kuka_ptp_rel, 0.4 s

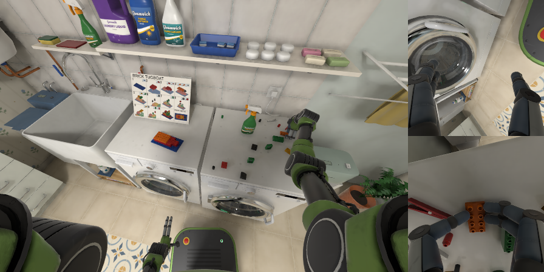R joints 30 47 44 9 -52 165, 707 -561 853, 0 0 -100, -95 30 0, 22, tips 0 -19 128, 12 20 130, -12 20 130. L joints -7 -34 73 -2 -33 8, 203 220 512, 72 0 -69, -69 0 -72, 126, tips 0 75 145, 12 -74 147, -12 -74 147. Torso joints 595. Base. Head 0 52. Camera 108 -1 1595, 62 0 -78, 0 -100 0

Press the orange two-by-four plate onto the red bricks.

R: PTP_REL {A1 0.03, A2 -0.31, A3 2.57, A4 -0.25, A5 -2.21, A6 0.43}
R: GRIP(6.3)
R: SET_thumb({thumb_x 0.0, thumb_y 1.0, thumb_z -0.2})
R: SET_index({index_x 0.0, index_y -1.4, index_z 0.2})
R: SET_middle({middle_x 0.0, middle_y -1.4, middle_z 0.2})
L: PTP_REL {A1 0.10, A2 -0.02, A3 -0.02, A4 0.01, A5 0.06, A6 -0.10}
